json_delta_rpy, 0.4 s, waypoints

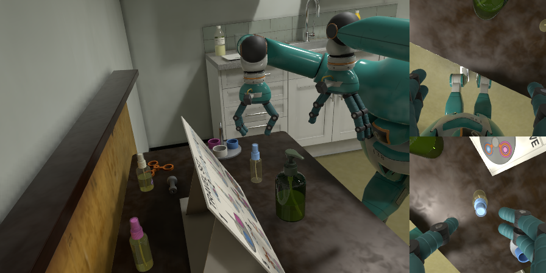R 472 -235 178, 1 0 -100, 60 -80 1, 52, tips 0 -34 145, 12 35 146, -12 35 146. L 370 -40 217, 0 0 -100, 0 -100 0, 126, tips 0 75 145, 12 -74 147, -12 -74 147. Base. Camera 1008 403 527, -45 -80 -39, -84 53 -11

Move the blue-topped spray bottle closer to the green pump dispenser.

{"right": {"position": {"x": 0.8, "y": -2.1, "z": -3.2}, "rotation": {"roll": 0.0, "pitch": 0.0, "yaw": -0.1}, "grip": 0.36, "thumb": {"thumb_x": 0.0, "thumb_y": 1.7, "thumb_z": 0.4}, "index": {"index_x": 0.0, "index_y": -2.7, "index_z": 0.2}, "middle": {"middle_x": 0.0, "middle_y": -2.7, "middle_z": 0.2}}, "left": {"position": {"x": 0.0, "y": 0.0, "z": 0.2}}}
